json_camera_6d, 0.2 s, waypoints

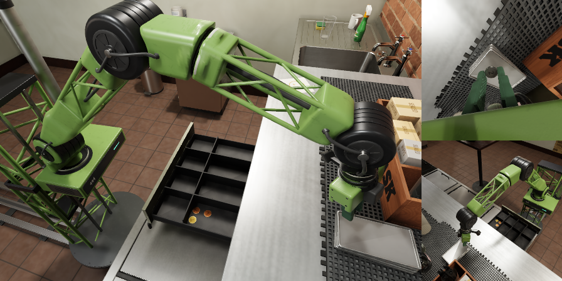R 329 170 558, 28 74 61, 79 -54 30, 23. Base. Camera 1677, -4 -70 -71
{"arm": {"position": [0.329, 0.170, 0.558], "rotation": [-0.553, -0.395, 0.733, 0.785, -0.542, 0.300], "gripper": 0.023}, "base": [0.000, 0.000, 0.000]}

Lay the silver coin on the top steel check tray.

{"arm": {"position": [0.352, 0.195, 0.555], "rotation": [-0.624, -0.420, 0.659, 0.757, -0.533, 0.377], "gripper": 0.015}, "base": [0.000, 0.000, 0.000]}
